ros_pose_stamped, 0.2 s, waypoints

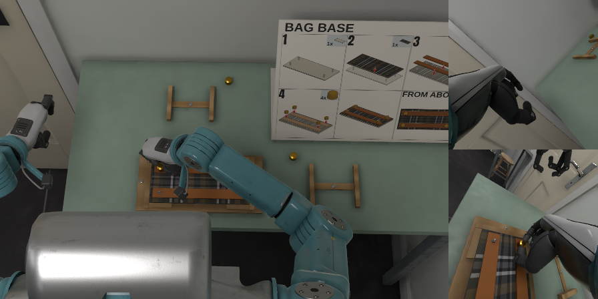R 447 37 21, 0 0 -100, 49 87 0, 5, tips 18 33 107, 18 60 109, 7 45 69. L 504 274 119, 41 -7 -91, -89 16 -42, 19, tips 17 -23 106, 17 -70 108, 6 -43 74. Base. Camera -52 -124 1310, 39 2 -92, 3 -100 -1
right_pose: {position: {x: 0.4469, y: 0.0374, z: 0.0208}, orientation: {x: -0.256, y: -0.967, z: -0.001, w: 0.001}}
right_gripper: {position: 0.0046}
right_thumb: {thumb_x: 0.0183, thumb_y: 0.0331, thumb_z: 0.1066}
right_index: {index_x: 0.0182, index_y: 0.0604, index_z: 0.1086}
right_middle: {middle_x: 0.0066, middle_y: 0.0451, middle_z: 0.0693}
left_pose: {position: {x: 0.5038, y: 0.2739, z: 0.1186}, orientation: {x: -0.629, y: 0.747, z: -0.163, w: 0.139}}
left_gripper: {position: 0.0187}
left_thumb: {thumb_x: 0.0172, thumb_y: -0.0231, thumb_z: 0.1064}
left_index: {index_x: 0.0170, index_y: -0.0703, index_z: 0.1078}
left_middle: {middle_x: 0.0064, middle_y: -0.0433, middle_z: 0.0742}
base: {forward: 0.0000, left: 0.0000, turn_left: 0.000}

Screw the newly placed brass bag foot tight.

right_pose: {position: {x: 0.4466, y: 0.0377, z: 0.0207}, orientation: {x: -0.256, y: -0.967, z: -0.001, w: 0.001}}
right_gripper: {position: 0.0014}
right_thumb: {thumb_x: 0.0203, thumb_y: 0.0321, thumb_z: 0.1056}
right_index: {index_x: 0.0182, index_y: 0.0613, index_z: 0.1076}
right_middle: {middle_x: 0.0066, middle_y: 0.0450, middle_z: 0.0686}
left_pose: {position: {x: 0.5039, y: 0.2738, z: 0.1188}, orientation: {x: -0.629, y: 0.747, z: -0.163, w: 0.139}}
left_gripper: {position: 0.0188}
left_thumb: {thumb_x: 0.0168, thumb_y: -0.0230, thumb_z: 0.1068}
left_index: {index_x: 0.0168, index_y: -0.0702, index_z: 0.1071}
left_middle: {middle_x: 0.0064, middle_y: -0.0434, middle_z: 0.0742}
base: {forward: -0.0001, left: -0.0002, turn_left: 0.000}
